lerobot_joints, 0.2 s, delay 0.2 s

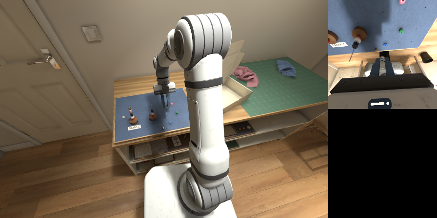R joints -12 27 104 2 79 3, 456 90 930, -49 -7 -87, 14 -99 0, 15. Torso joints 429. Camera 0 143 1456, 63 -6 -77, -9 -100 0
{"j1.pos": -11.8, "j2.pos": 26.9, "j3.pos": 104.4, "j4.pos": 1.9, "j5.pos": 78.5, "j6.pos": 3.2, "grip.pos": 13, "t1.pos": 429.3}

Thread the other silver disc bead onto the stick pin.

{"j1.pos": -17.3, "j2.pos": 29.2, "j3.pos": 95.7, "j4.pos": 6.2, "j5.pos": 84.6, "j6.pos": 9.9, "grip.pos": 8, "t1.pos": 429.2}
